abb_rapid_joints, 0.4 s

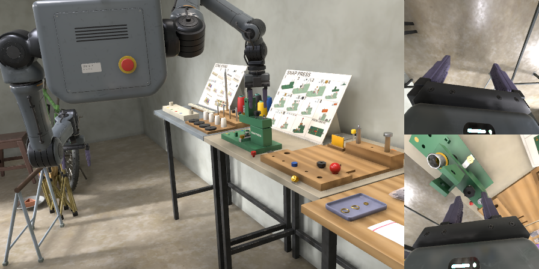R joints 124 7 113 126 49 13 -22, 254 -536 980, 0 0 -100, -32 -95 0, 44. L joints 6 0 -4 95 3 -101 2, 469 220 759, 0 0 -100, 0 100 0, 94. Torso joints 419. Base. Camera -1126 -71 1268, 95 -16 -26, -19 -98 -7
T_ROB_R: MoveAbsJ [124.2,6.8,113.4,125.5,48.8,13.5,-21.5], vmax, fine, tool0;
T_ROB_R: g_MoveTo 43.9;
T_ROB_L: MoveAbsJ [6.5,0.0,-4.3,94.7,2.6,-101.2,1.7], vmax, fine, tool0;
T_ROB_L: g_MoveTo 94.0;
Set_torso [419.4];
Set_base [0.0,0.0,0.0];

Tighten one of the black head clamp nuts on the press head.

T_ROB_R: MoveAbsJ [118.4,5.7,113.4,123.8,53.1,10.2,-63.7], vmax, fine, tool0;
Set_base [-0.1,0.0,0.0];
